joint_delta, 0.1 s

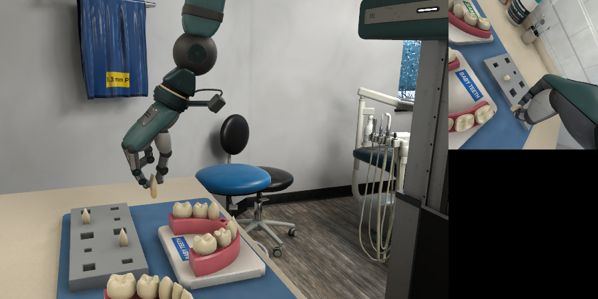R joints 9 62 107 -17 -24, 556 -81 1017, -14 -22 -96, 97 17 -18, 1, tips 15 35 125, 16 59 125, 6 44 63. Torso joints 971. Base. Camera 660 630 1248, -31 -92 -24, -95 32 1

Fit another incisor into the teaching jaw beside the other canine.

R469462598441478499t501511497i501490497m500500500 B500500500
